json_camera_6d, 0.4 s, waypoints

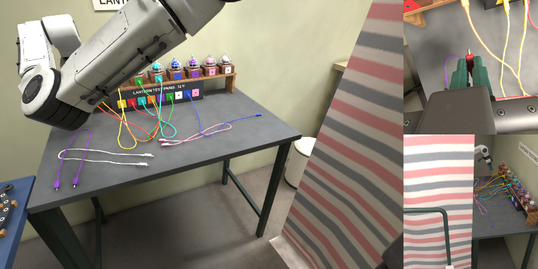R -424 -175 787, -13 54 83, 95 -17 26, 11. Base. Camera 1309, 1 -83 -56
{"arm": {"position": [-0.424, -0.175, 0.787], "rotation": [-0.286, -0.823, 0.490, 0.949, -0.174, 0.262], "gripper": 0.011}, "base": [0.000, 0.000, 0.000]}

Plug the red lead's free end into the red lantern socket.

{"arm": {"position": [-0.511, -0.175, 0.822], "rotation": [-0.350, -0.815, 0.463, 0.921, -0.210, 0.328], "gripper": 0.000}, "base": [0.000, 0.000, 0.000]}
